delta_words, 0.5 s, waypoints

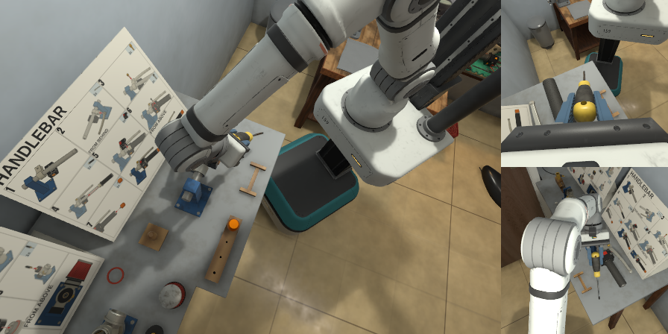R 45 563 302, 45 75 48, 74 -1 -67, 31. Camera 745, 12 92 38, 99 -13 0

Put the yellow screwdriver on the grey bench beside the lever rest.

R right 18 down 69 away 11 tipaway 8 ccw 30 tipright 5 close 31
